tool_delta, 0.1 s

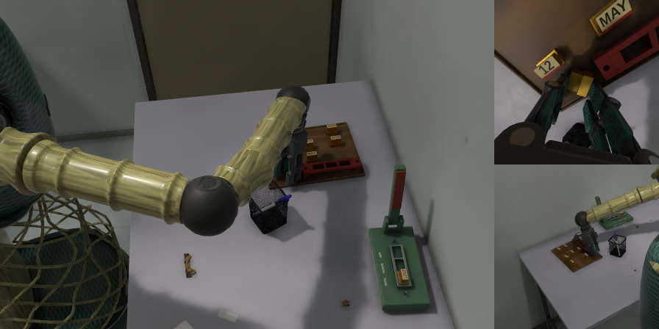R 50 1307 1114, -7 98 -18, 71 -8 -70, 34. Base. Camera 1340, -3 75 66, 100 5 0

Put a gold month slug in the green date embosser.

R500500500500500500466
